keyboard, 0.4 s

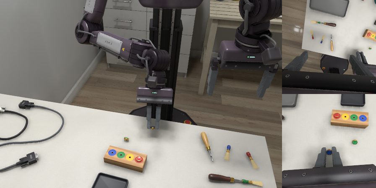R 41 560 542, -5 84 -54, -100 0 9, 15. L 232 355 461, 0 100 0, -100 0 6, 110. Camera 610, 0 62 78, 100 0 0

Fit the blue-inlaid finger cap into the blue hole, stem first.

R> a48 r17 s33 i15 e5 l2 x15
